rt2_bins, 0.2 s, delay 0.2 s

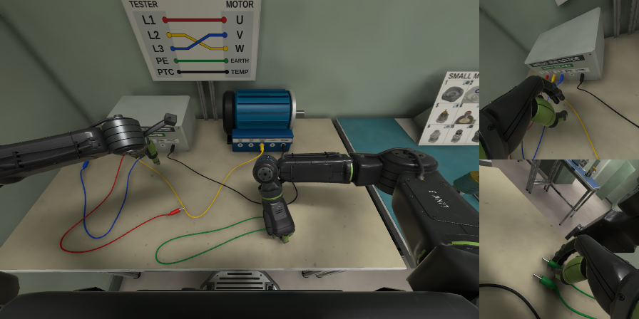R 265 -128 17, -1 -7 -100, -95 -30 3, 8, tips 15 34 124, 23 57 126, 7 57 125, -10 40 60, -21 40 55. L 455 280 142, 5 -5 -100, -78 -62 -1, 21, tips 15 -28 124, 23 -65 125, 6 -65 126, -10 -41 66, -21 -39 60. Base. Head 0 52. Camera 99 1 585, 62 0 -79, 0 -100 0

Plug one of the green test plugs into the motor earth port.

0 131 128 144 128 126 105 255 128 128 128 128 128 128 128 128 128 128 128 128 128 128 128 128 128 128 128 128 128 198 128 128 128 128 128 128 128 128 128 128 128 128 128 128 128 128 128 128 128 128
